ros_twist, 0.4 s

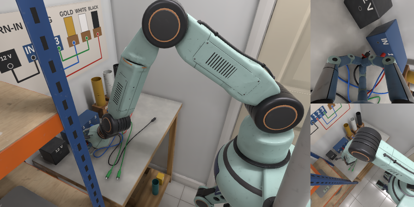R 575 147 35, 66 -4 -75, 32 -89 33, 1, tips 0 -9 134, 4 3 130, -9 6 134. Base. Camera 92 530 627, 35 -74 -57, -91 -42 0

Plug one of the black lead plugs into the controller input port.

twist: {linear: {x: 0.052, y: -0.004, z: 0.001}, angular: {x: -0.01, y: -0.07, z: 0.08}}
gripper: {position: 0.000}
thumb: {thumb_x: 0.000, thumb_y: 0.000, thumb_z: 0.000}
index: {index_x: 0.000, index_y: 0.000, index_z: 0.000}
middle: {middle_x: 0.000, middle_y: 0.000, middle_z: 0.000}
cmd_vel: {linear: {x: 0.000, y: 0.000}, angular: {z: 0.000}}
